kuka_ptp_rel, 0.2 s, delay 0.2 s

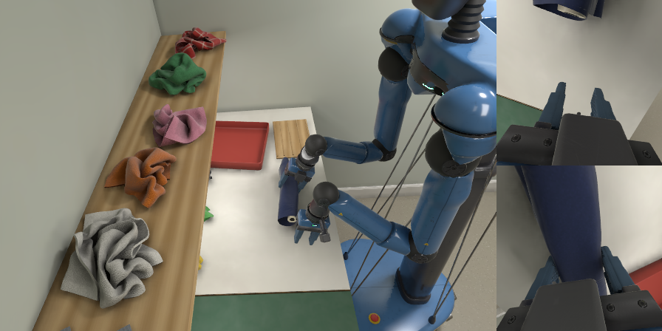R joints -21 -9 129 -10 -98 -67, 426 -124 840, 40 -3 -91, 91 -8 40, 63. L joints -19 -8 131 -5 -109 -74, 398 127 846, 26 0 -97, -97 0 -26, 40. Torso joints 619. Base. Camera 497 844 1855, 6 -73 -68, -100 -1 -8

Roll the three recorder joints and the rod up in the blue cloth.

R: PTP_REL {A1 1.40, A2 -1.86, A3 0.89, A4 1.28, A5 -0.29, A6 -1.79}
R: GRIP(53.7)
